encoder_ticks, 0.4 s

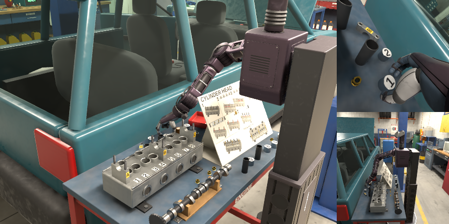R joints 73 17 -128 87 17 -37 95, 485 9 829, 0 1 -100, 87 49 0, 42, tips 13 12 104, 20 66 105, 5 67 105, -9 34 56, -18 33 50. Torso joints 781. Base. Camera -373 1054 1559, 57 -71 -41, -77 -64 2
2881,2246,597,3037,2246,1632,3124,42,13,12,104,20,66,105,5,67,105,-9,34,56,-18,33,50,781,0,0,2048

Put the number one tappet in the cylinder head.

2881,2247,597,3037,2247,1632,3123,32,13,17,104,20,61,105,5,62,105,-9,34,55,-17,33,50,781,0,0,2048
